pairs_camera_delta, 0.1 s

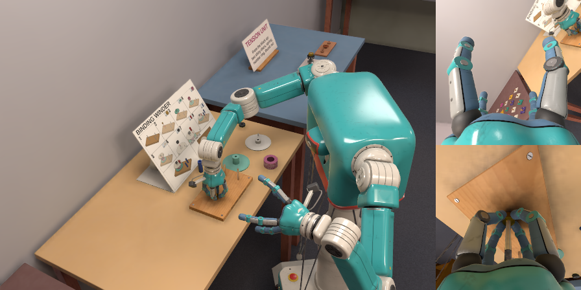R -7 186 1663, 8 78 62, 20 -63 75, 15, tips 0 -13 123, 14 0 123, 0 15 123, -14 0 123. L 106 148 1116, -77 -27 57, 63 -31 71, 126, tips 0 73 123, 73 0 123, 0 -73 123, -73 0 123. Base. Camera 1216, -7 -78 -62

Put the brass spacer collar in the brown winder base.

R: position x=+0 y=+0 z=+0 grip=-15 thumb thumb_x=+0 thumb_y=+5 thumb_z=-2 index index_x=-7 index_y=+0 index_z=-3 middle middle_x=+0 middle_y=-7 middle_z=-3 ring ring_x=+7 ring_y=+0 ring_z=-3 | L: position x=+0 y=+0 z=+0 | base forward=+0 left=+0 turn_left=+0.0
